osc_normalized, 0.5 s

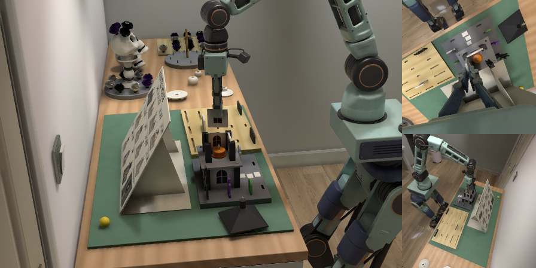R 485 77 230, 0 0 -100, 18 98 0, 4. Base. Camera 637 1653 918, -6 -90 -43, -100 8 -4

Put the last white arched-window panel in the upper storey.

[0.023, 0.397, -0.032, 0.003, 0.000, 0.303, 1.00, 0.000, 0.000, 0.000]
